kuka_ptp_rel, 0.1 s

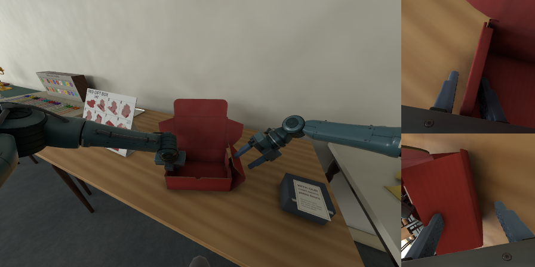R joints 101 52 -113 89 137 -55 20, 512 -175 871, 4 66 -75, -3 -75 -66, 74. L joints 102 25 -121 96 68 -62 80, 552 121 804, 45 9 -89, 1 -100 -10, 29. Torso joints 294. Base. Camera 118 -1 1244, 85 0 -53, -1 -100 0

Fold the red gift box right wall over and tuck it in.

R: PTP_REL {A1 1.20, A2 -2.22, A3 -1.66, A4 0.56, A5 0.76, A6 2.18, A7 1.30}
R: GRIP(61.1)
L: PTP_REL {A1 0.07, A2 0.09, A3 0.03, A4 0.05, A5 0.07, A6 0.00, A7 -0.07}
